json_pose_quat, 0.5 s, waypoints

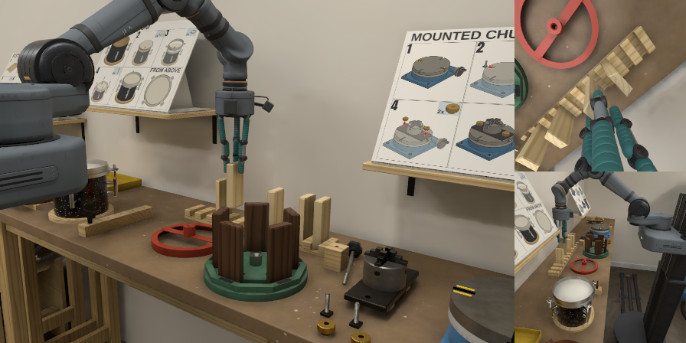R 635 18 171, 0 0 -100, 1 100 0, 27. Base. Camera -251 -704 414, 79 58 -22, 59 -81 1
{"arm": {"position": [0.635, 0.018, 0.171], "rotation": [0.001, -0.003, -1.000, -0.001], "gripper": 0.027}, "base": [0.000, 0.000, 0.000]}

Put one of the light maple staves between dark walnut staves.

{"arm": {"position": [0.509, -0.074, 0.180], "rotation": [0.002, -0.129, -0.992, -0.001], "gripper": 0.018}}
